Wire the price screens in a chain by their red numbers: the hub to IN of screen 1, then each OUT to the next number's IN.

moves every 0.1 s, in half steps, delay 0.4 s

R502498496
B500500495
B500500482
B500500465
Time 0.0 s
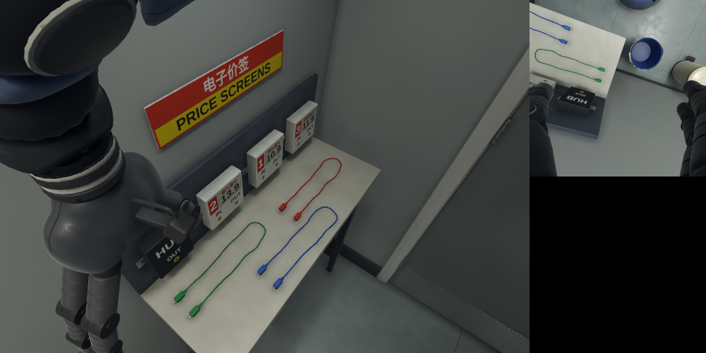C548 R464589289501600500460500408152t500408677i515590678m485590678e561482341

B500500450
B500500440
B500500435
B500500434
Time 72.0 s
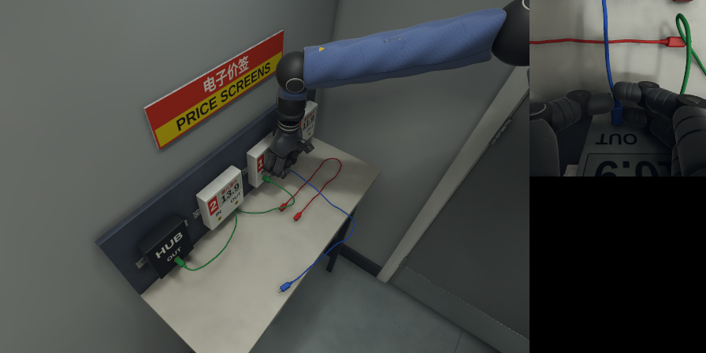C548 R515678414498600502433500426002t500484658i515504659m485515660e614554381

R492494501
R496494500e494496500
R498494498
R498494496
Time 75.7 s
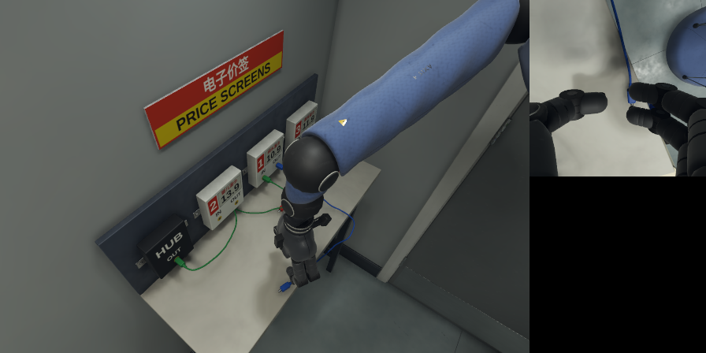C548 R516677332500600500544501410021t500477659i515521660m485521660e601543378

hold
hold
R500510498
R500522498498502500500
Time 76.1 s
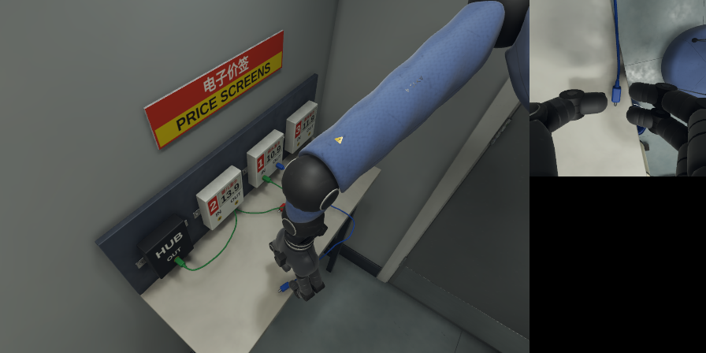C548 R516680327500600501557501418021t500477659i515521660m485521660e597544377

R500534498
R500542498500502500500
R500546498e486532505
R498542498500502500500
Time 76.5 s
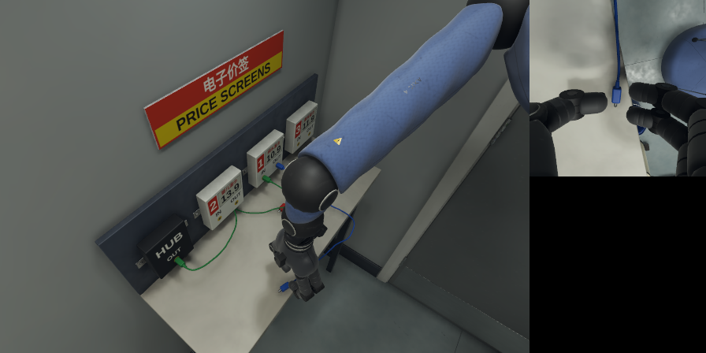C548 R516682327500600500557500418021t500477659i515521660m485521660e597545378

R498528498e501534508
R502514498500502500500e509534509
R502504498
hold
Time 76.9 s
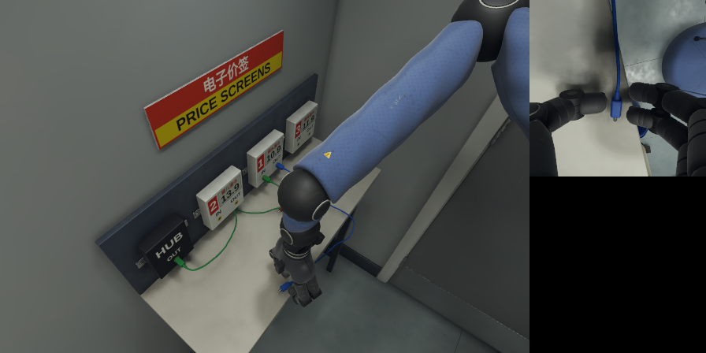C548 R516692327500600500556500417021t500477659i515521660m485521660e594551379

hold
Rt500504500i500496500m500496500
hold
Ri500496500m500496500
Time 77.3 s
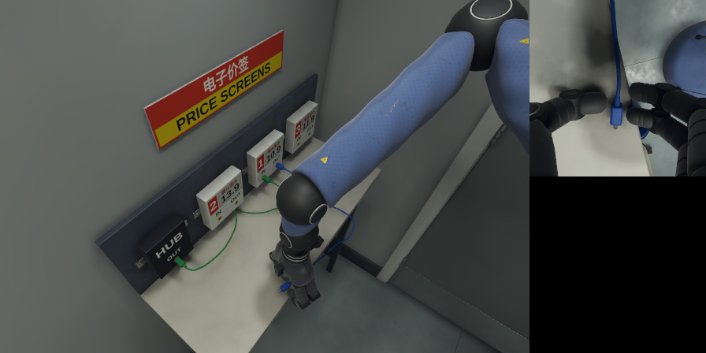C548 R516695327500600499555499416021t500477658i515521660m485521660e594556380

Rt500503501i500496501m500496501
Rt500503501i500496501m500496501
Rt500503501i500496501m500496501
Rt500498500i500495500m500501500
Ri500495500
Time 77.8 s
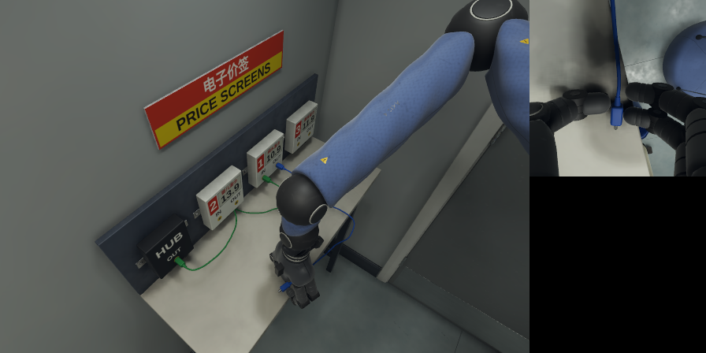C548 R516695328500600499555499416014t500481658i515517659m485517659e594556380

Ri500495500
Ri500495500
Ri500496501
Ri500496501
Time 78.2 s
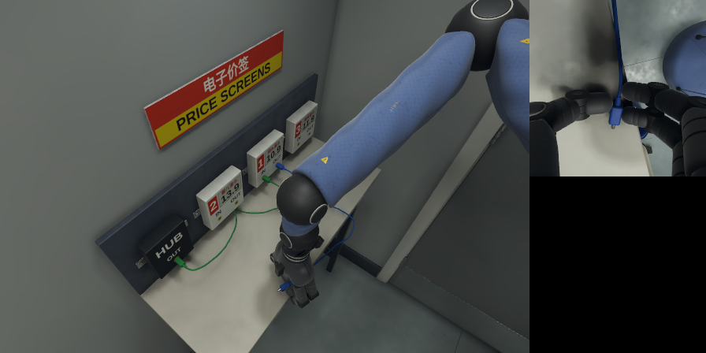C548 R516695327500600499555499416009t500483659i515513660m485515660e594556380

Ri500496501
Rt500502500i500499500m500499500
Rt500505499i500499499m500497499
Rt500508497i500497498m500494498
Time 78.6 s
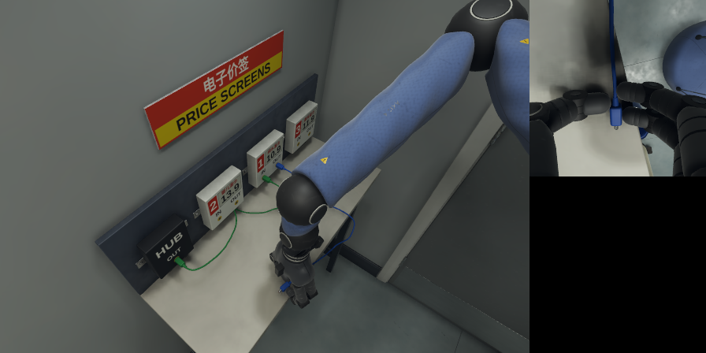C548 R516695327500600499555499416008t500481658i515508659m485516659e594556380

R500496498t500508497i500496498
R500488498i500495498m500494498
R498472498500504500500i500496498
R494452502500514500500t500503499i500498499m500495499
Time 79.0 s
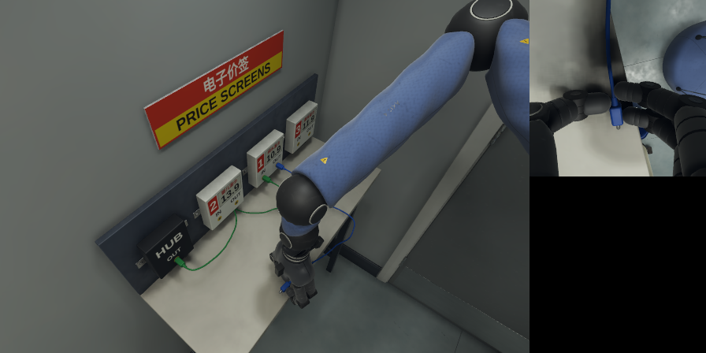C548 R516695327500600499555499416007t500482658i515505659m485516660e594556380

R487438507500526500500m500496499
R477434516500536502500
R466442527500544500500m500495498e506472495
R455452536500550500500t500505498i500497498e495478494
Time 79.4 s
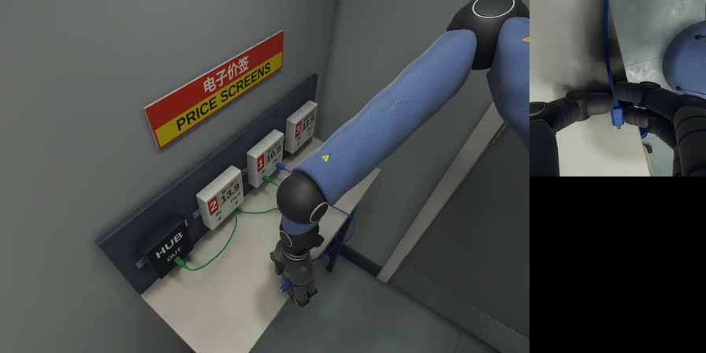C548 R516692328500600499554499416004t500484658i515505659m485516660e595555380

R447466540500552500500i500496498m500494497e486490495
R442480543500552502500t500506497m500493497e482502497
R442490545500552502500t500507497i500495498
R442494547502552502500t500507496i500495497m500492496
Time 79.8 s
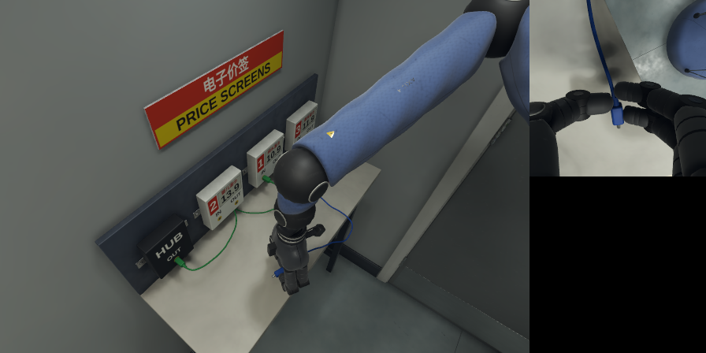C548 R511680332499600499531499405005t500483658i515505660m485516661e598548379

R442498547502552500500
R442502545502550500500i500495497e462514497
R442504543502548502500e466516497
R446504542502546502500t500507497e468520497
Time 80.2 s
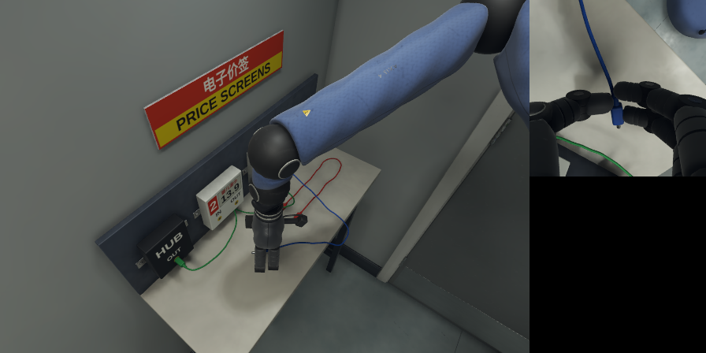C548 R499675342499600499492499400004t500484658i515505660m485516661e593547378

R457508533502540502500e470520498
R470508522502532502500
R483504513502520502500
Rt500506497i500496498m500493497
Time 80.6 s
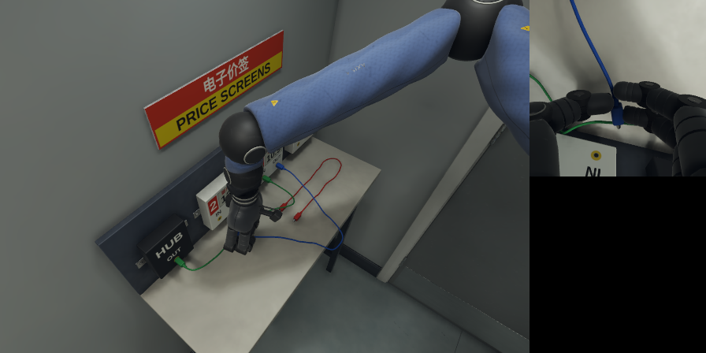C548 R486676352499600500455499410003t500484658i515504659m485516661e585550377

Rt500504498i500497499m500495498
Rt500503499i500498499
hold
R498498498502504500500
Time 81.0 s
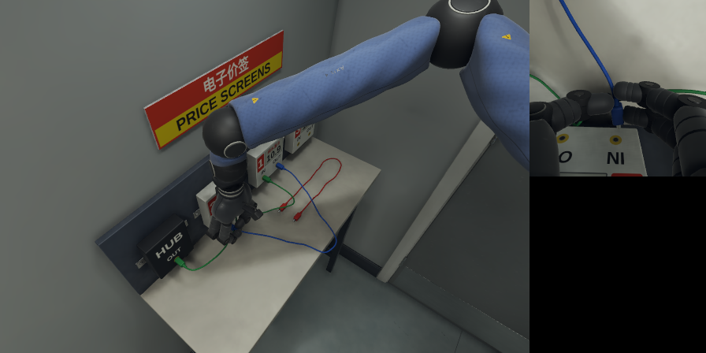C548 R479678358498600501435499424003t500484658i515504659m485516661e581553376

R492498499502510502500
R490496499502514502500
R490496501502514502500
R490496501502510500500
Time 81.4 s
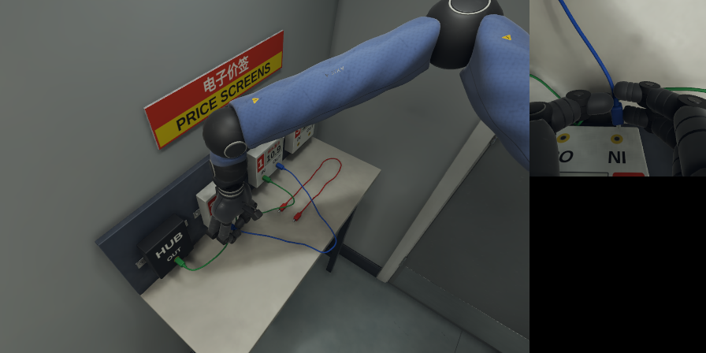C548 R479678358498600501435499424004t500484659i515505660m485516661e581553376

R492496503502506500500
R492496503
R494496504
R494496504
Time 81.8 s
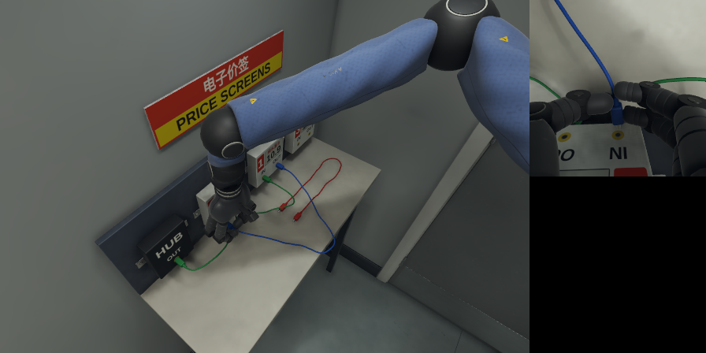C548 R477678359497600503428499430004t500483659i515505660m485516661e580554376

R494496504
R494498502
Rt500505498
R496496500i500496498m500494497
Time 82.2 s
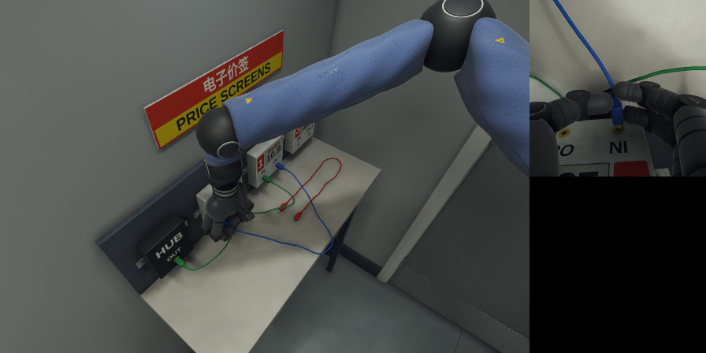C548 R475678360497600503427500432004t500483659i515505660m485516661e578554376

Rt500506497
Rt500507496i500495497m500493496
R496498500t500511494i500492495m500490495
R492498503500498500500t500515491i500489493m500486493
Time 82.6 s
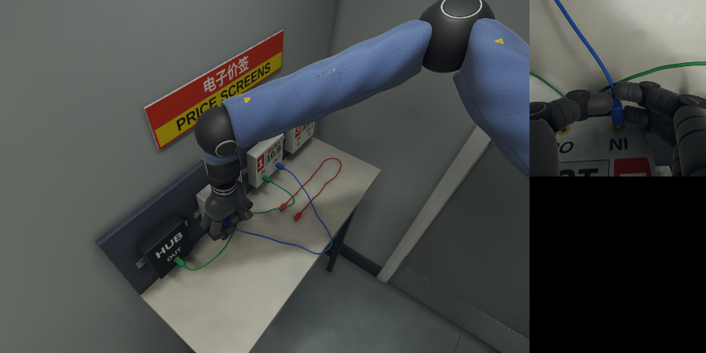C548 R475678361497600503427500432004t500483659i515505660m485516661e578554376

R490496505500496500500
R489496507500496500500
R487498507500496500500
R485498509
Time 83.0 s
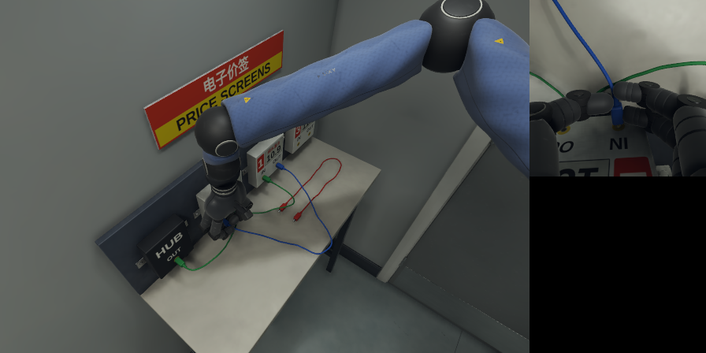C548 R474678361497600504427500432003t500484658i515504659m485516660e578554376

R487496507
R487496507
R485496509
hold
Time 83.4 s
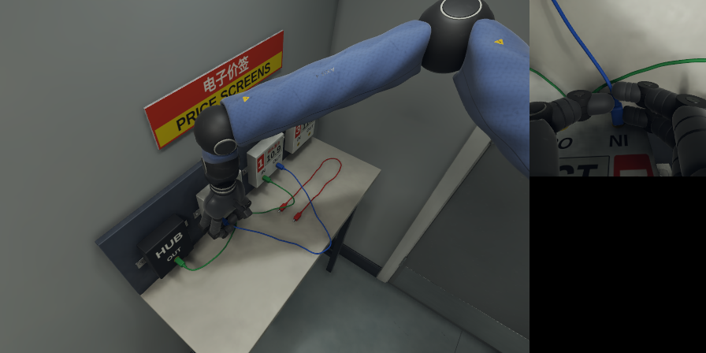C548 R473678362496600503428500430002t500485658i515503659m485515660e577554376

R490496505
R492496503
R496496500
R498496498
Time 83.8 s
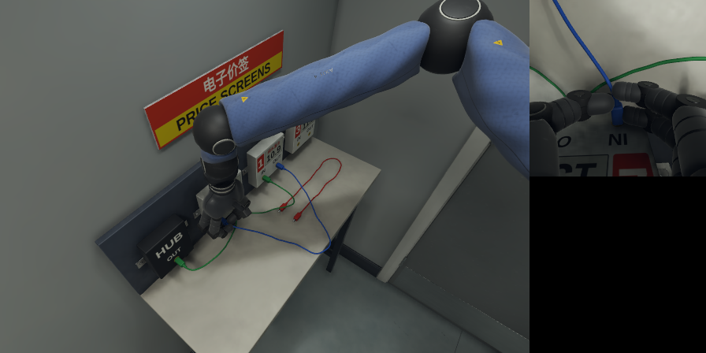C548 R473678362497600503429500430002t500485658i515503659m485515660e576555376

R500496498
hold
R498496498
hold
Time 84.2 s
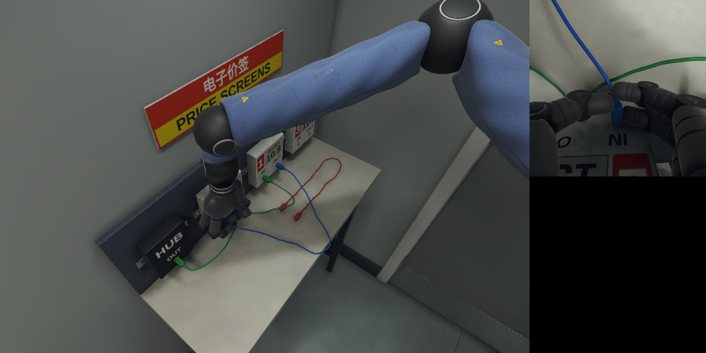C548 R473678362496600504428500430002t500485658i515503659m485515660e577555376

hold
Rt500512493i500493495m500488494
Rt500505497i500503498m500495497
Rt500496500i500514500m500503499
Rt500493501i500517501m500506500
Rt500493502i500515502m500506500
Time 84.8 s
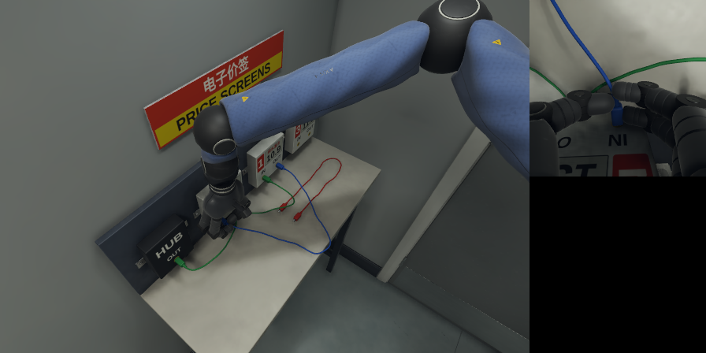C548 R473678362496600503428500430002t500485658i515503659m485515660e577555376

Rt500495501i500508501
Rt500498500i500502500m500501500
hold
R504492494t500501500e498494498
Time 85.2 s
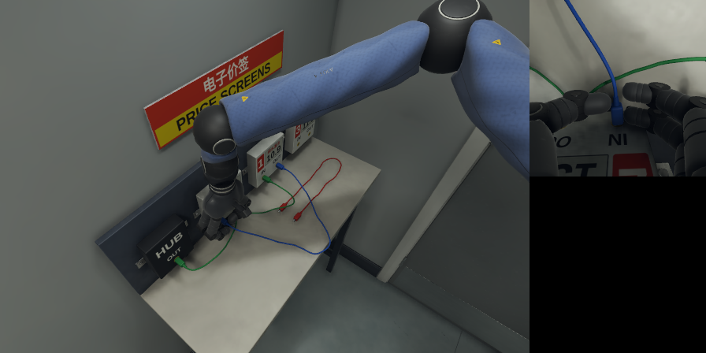C548 R473678362496600503429500430016t500480658i515517659m485519660e577555376

R511484493
R522472496500496500500
R538464505500486500500
R553464518500474500500
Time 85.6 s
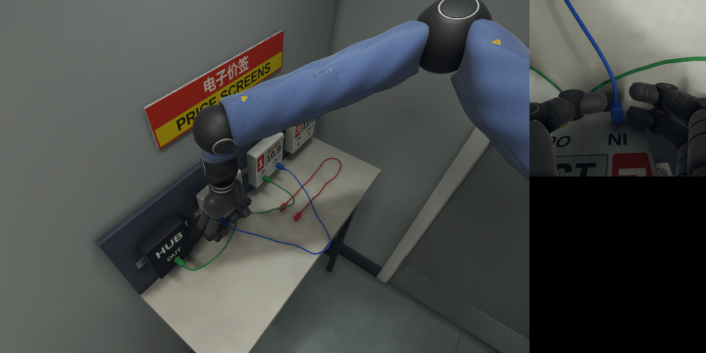C548 R473678362497600503429500430022t500477659i515521660m485521660e577555376

R564468533500464498500
R569478546500456498500e569486510
R568484554498452498500e568486507
R566490555500450498500e560490505
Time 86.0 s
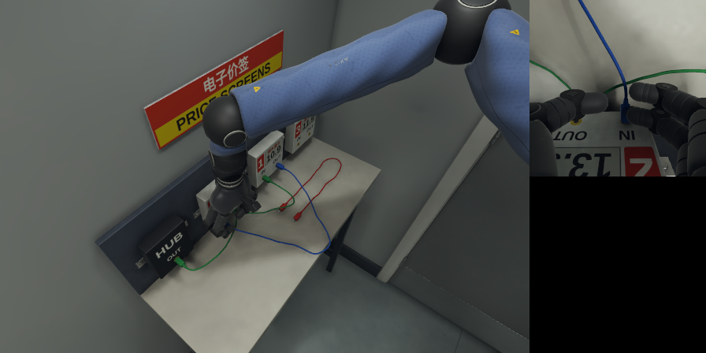C548 R478673362496600503432500427021t500478659i515521660m485521660e583551376

R563494559500450498500
R562496557500450498500
R561498559502450498500
R561502561502450496500e544498502
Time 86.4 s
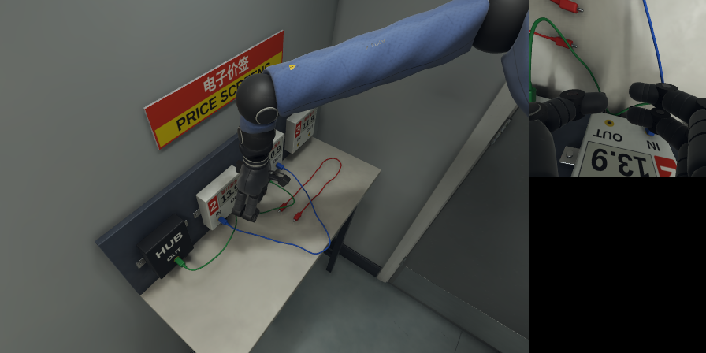C548 R494668374496600501462500407021t500478659i515521660m485521660e598547378

R561504561502450496500e540496499
R561506559502450498500e540498499
R561512559502448498500e544522506
R559514559502448498500e544534508
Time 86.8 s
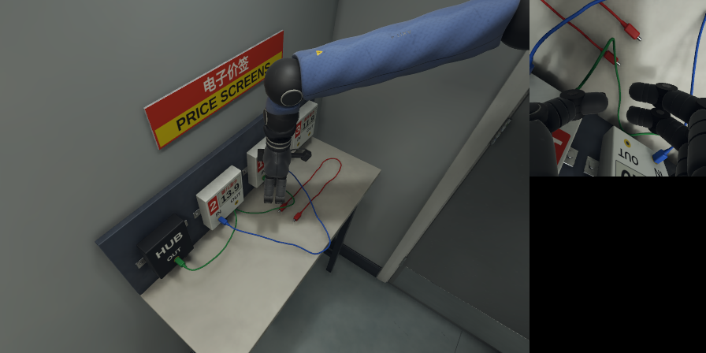C548 R508669387497600500499500400021t500478659i515521660m485521660e612546379

R560522557502450498500e540530505
R554528553502452498500
R546530546502454498500e524534506
R533526533502460498500e517540507
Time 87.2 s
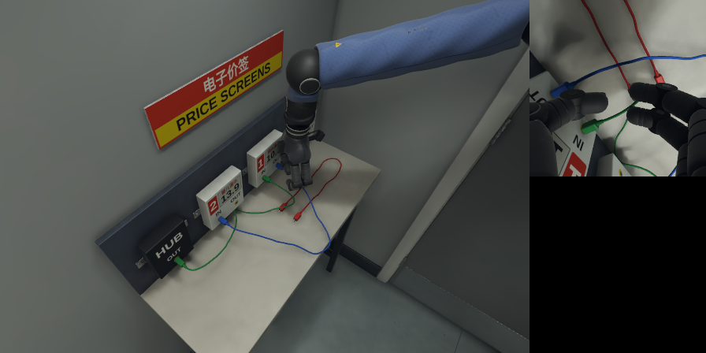C548 R519670399498600499532500405021t500478659i515521660m485521660e622546379

R522520520502470498500
R513512511502480500500
hold
hold
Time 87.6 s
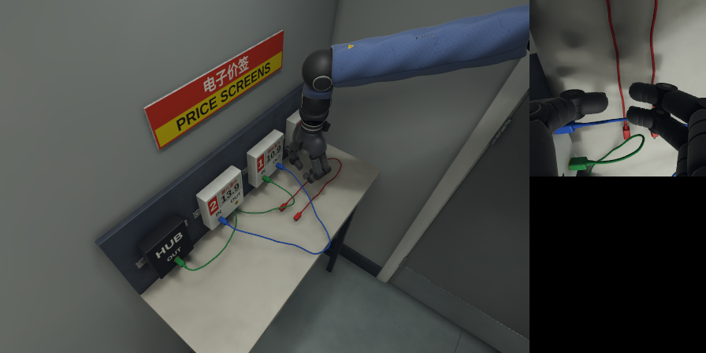C548 R532678412499600499567500426021t500478659i515521660m485521660e629552380

hold
hold
R500508496
R502522496502502498500
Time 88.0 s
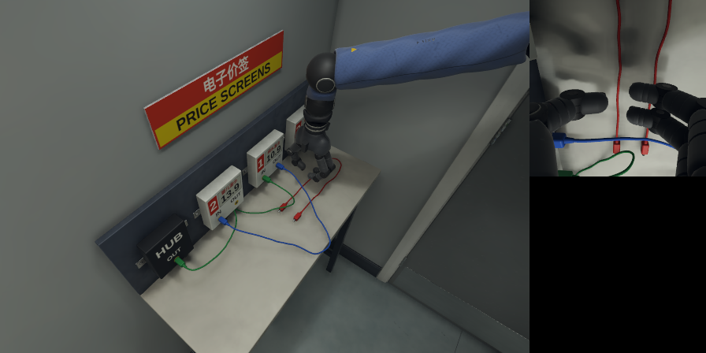C548 R534680414499600499576500434021t500478659i515521660m485521660e632555381

R502534496
R500542496
R500546496500502500500e491538507
R502544496e497548508
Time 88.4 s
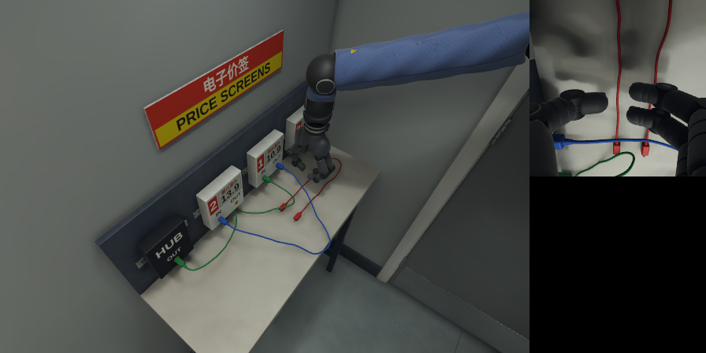C548 R534682414499600500575500434021t500478659i515521660m485521660e631555381

R500528498e498538506
R500514498
hold
hold
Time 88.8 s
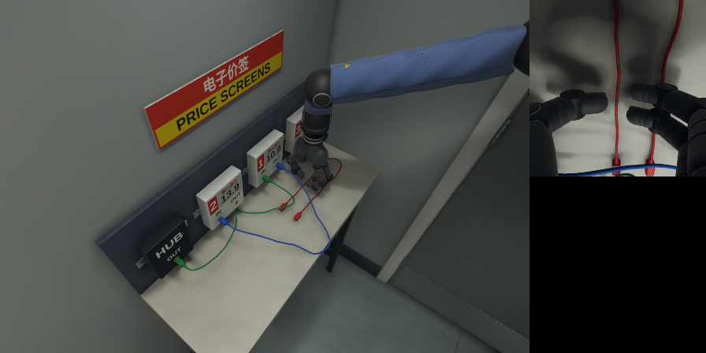C548 R534692414500600500574500433021t500478659i515521660m485521660e629560382

Rt500504500i500496500m500496500
hold
Rt500504500i500496500m500496500
Rt500503501i500496501m500496501
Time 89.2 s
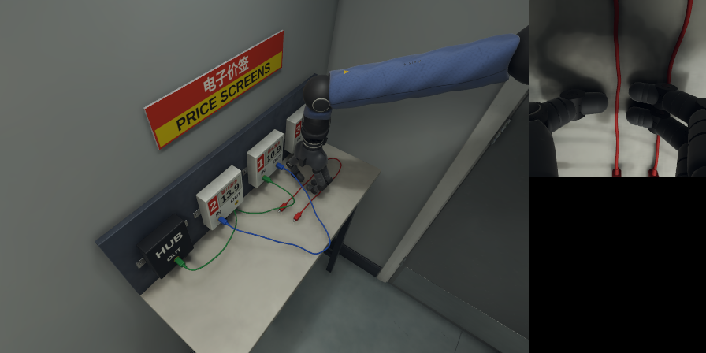C548 R534695414500600500574500433020t500478658i515521660m485521660e630565383

Ri500496501m500496501
Rt500503501i500496501m500496501
Rt500504500i500495500m500495500
Rt500504500i500495500m500495500
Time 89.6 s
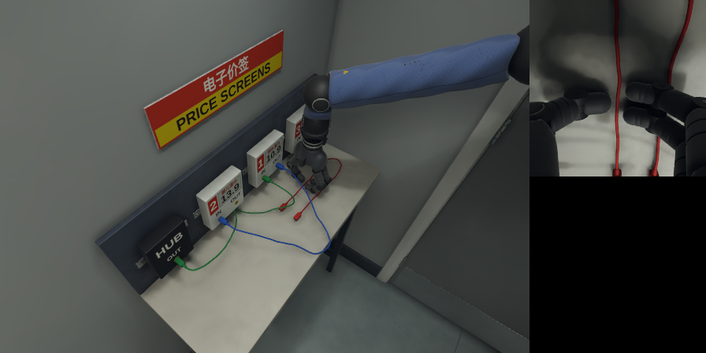C548 R534695414500600500574500433012t500482658i515517659m485517659e630565383

Rt500504500i500495500m500495500
Rt500504500i500496500m500496500
Rt500504500i500496500m500496500
Rt500504500i500495500m500496500
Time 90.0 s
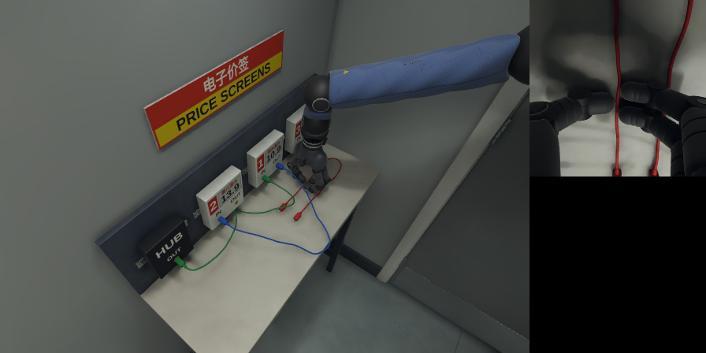C548 R534695414500600500574500433005t500485659i515513660m485512660e630565383

Rt500504500m500495500
Rt500501499i500499499m500499499
Rt500504497i500497498m500497498
Rt500506496i500495497m500496497
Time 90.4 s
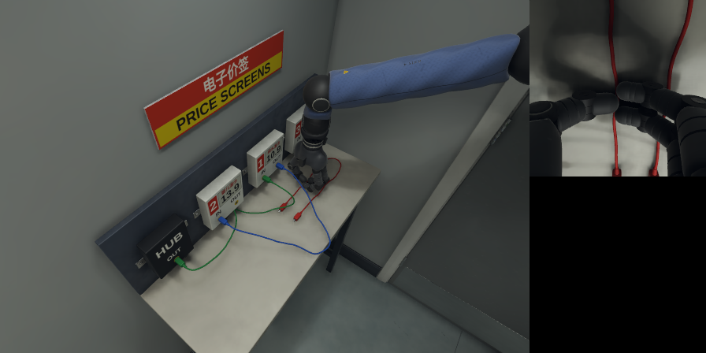C548 R534695414500600500574500433000t500490659i515507660m485507660e630565383

R504498498m500495498
R510496503500496500500t500506497
R521492512500492500500
R536490521500492500500
